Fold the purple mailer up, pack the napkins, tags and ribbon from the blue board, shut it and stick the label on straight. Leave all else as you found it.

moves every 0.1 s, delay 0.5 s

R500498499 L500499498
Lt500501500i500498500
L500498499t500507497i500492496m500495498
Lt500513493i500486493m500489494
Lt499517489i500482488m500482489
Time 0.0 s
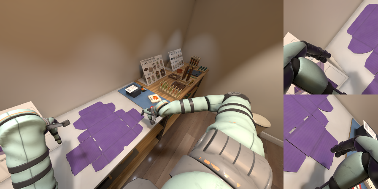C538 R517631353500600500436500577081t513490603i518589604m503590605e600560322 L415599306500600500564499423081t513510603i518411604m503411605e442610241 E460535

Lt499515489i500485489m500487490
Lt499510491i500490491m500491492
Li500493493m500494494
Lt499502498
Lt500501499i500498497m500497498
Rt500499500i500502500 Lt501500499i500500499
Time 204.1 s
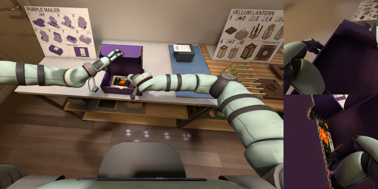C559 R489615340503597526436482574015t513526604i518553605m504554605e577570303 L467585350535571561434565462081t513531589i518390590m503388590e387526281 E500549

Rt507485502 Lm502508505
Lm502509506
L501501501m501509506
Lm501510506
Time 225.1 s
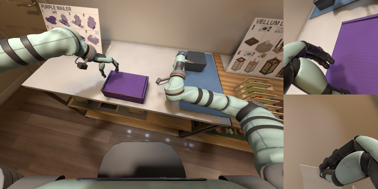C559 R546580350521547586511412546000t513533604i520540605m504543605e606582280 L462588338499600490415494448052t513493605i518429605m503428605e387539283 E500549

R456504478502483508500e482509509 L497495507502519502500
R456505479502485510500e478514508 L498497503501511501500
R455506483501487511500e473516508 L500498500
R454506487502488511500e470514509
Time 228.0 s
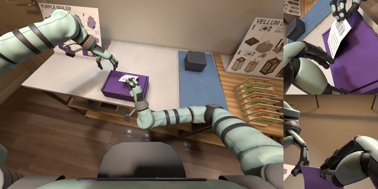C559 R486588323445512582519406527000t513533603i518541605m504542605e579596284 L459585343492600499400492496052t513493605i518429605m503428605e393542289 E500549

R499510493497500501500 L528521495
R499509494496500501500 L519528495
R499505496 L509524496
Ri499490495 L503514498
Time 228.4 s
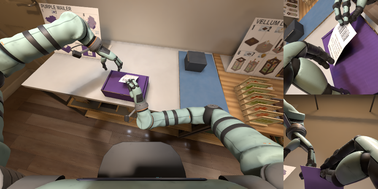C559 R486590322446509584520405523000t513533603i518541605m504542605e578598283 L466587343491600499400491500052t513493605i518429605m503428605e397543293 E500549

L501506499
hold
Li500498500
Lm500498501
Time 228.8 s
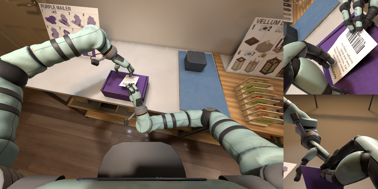C559 R485595319446511583521406526000t513533603i518541605m504542605e577600281 L479599341491600500400491504052t513493605i518429605m503428605e405551297 E500549

Li500497501m500497501
Li500496501
Rt502510497m500498499
R501498500t501504499i498498499m500499500 Li500495500m500496501
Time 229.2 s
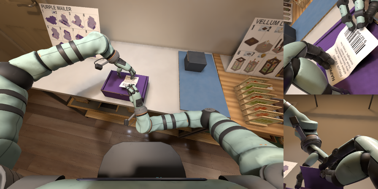C559 R485595320446511583521406526000t513532604i521539604m504542605e577601281 L480600341493600500400493504050t513493605i518431605m503430605e405552298 E500549

R501497501t500499500i500501500m500501500
Rt500499500i501502500m500501500
Rt500498500i501502500m500502500 Li500495500
Rt500497500i501503500m500503500 Li500495499
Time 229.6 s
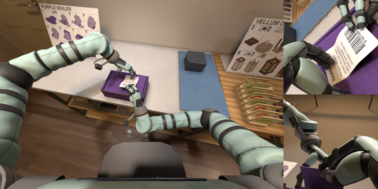C559 R485595320446511583521406526000t513532604i521539604m504542605e577601281 L480600341493600501400493504051t513493605i518430606m503430605e405552298 E500549

Rt501493500i501509500m500509500 Lm500496501
Rt501489500i499512501m500511500 Li499494499
Rt501488500i498511501
Rt501490501 Li499498500
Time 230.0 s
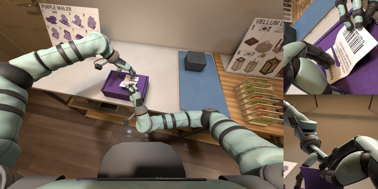C559 R485595320446511583521406526000t512531604i521541604m504543605e577600281 L480600341493600501400493504051t513493605i518430606m503429605e405552298 E500549

Rt501492500i497503500 Lm500495502
Rt502495501 Li500500501
Ri498501500 Li500501501
R500499501t502500501 Lm500494502
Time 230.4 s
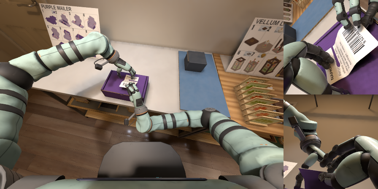C559 R485595320446511583521406526014t512524604i522550605m504552605e577600281 L480600341493600501400493504053t513493605i518426605m504429604e405552298 E500549

R501499503 Li501502500
Rt502502500
Rt501503500 Li501502500
R502499499t501503500 L499504499i500502500
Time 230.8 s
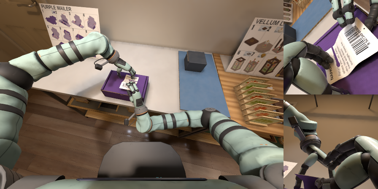C559 R485595320446511583521406526027t512516604i518555605m504555605e577600281 L480600341493600501400493504053t513493605i517426605m503429605e405552298 E500549

R504499499t500503500 Li500502500m500493502
Rt499503500 Li500502500
Rt498503500 Li500502500
Rt498503500 Li500501500
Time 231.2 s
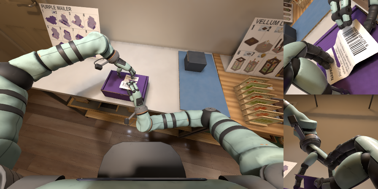C559 R485595321446511583521406526026t513517605i518555605m504555605e577600282 L480600341493600501400493504053t513493605i518427605m504430605e404552298 E500549

Lm500493502
Li500499500
Rt500502500
hold
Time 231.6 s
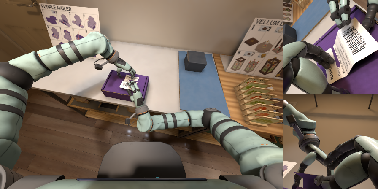C559 R486595321446511583521406526023t515519605i518555605m504555605e578600281 L480600341493600501400493504052t513493605i518428605m504429605e405552298 E500549

R501498498
R506497492
R512495486 Lm499492502
R520489482499501498500e520495496
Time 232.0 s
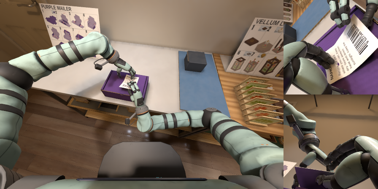C559 R486595321446511583521406526021t513522605i518555605m504555605e578600281 L480600341493600501400493504052t513493605i518429605m504429605e404552298 E500549

R527485482497502494500e527490498 L499504498
R526486488494504489500e527488499 L498504490
R523490495492506484500e522488501 L496504482
R520492499491507482500e518488502 L494504477
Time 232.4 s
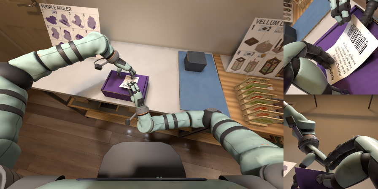C559 R488594318446511583521406526019t513523605i518555605m504555605e581600280 L480600341493600501400493504052t513493605i518428605m504429605e405552298 E500549

R518492500491507482500 L494504475m502496501
R520492502492509483500 L494504475m502499501
R522494505492512485500 L493505475m503501501
R523495511495517491500e497509492 L493505475i500501500m503503501
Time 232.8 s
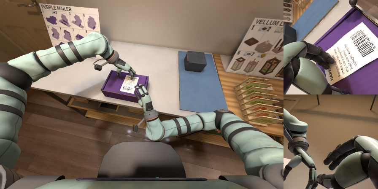C559 R499590312452524584510406533019t513523605i518555605m504555605e592595279 L479600339493600501400493504053t513493605i518428605m501426606e401552296 E500549

R524496515498521497500e490516490 L494505476m503504501
R523497517500522500500e487519488 L495505484m504506501
R523497518501523500500e485518489 L496502493m503506500
R524497519500523500500e483516490 L491489498498500502500m503507500
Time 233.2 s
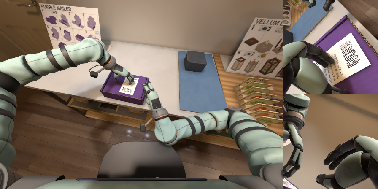C559 R508588313472546584490411545019t513523605i518555605m504555605e597593278 L477600329493600502400493503056t513493605i518428605m501422606e395551291 E500549

R522497517500521500500e484514492 L484474501499497502500m502507500
R514497509501514500500e489508496 L474472502500494500500m499502500
L465478502500492498500m498500500
L461483503500490498500m498499500
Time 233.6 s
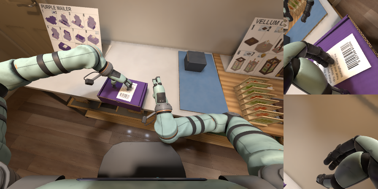C559 R518587319497550586498414550019t513523605i518555605m504555605e594599275 L476600322494600502400493503055t513493605i518429605m502423606e392550289 E500549

L461485504500489498500
L462486504500490498500
L462486504500490498500
L462485504500489498500
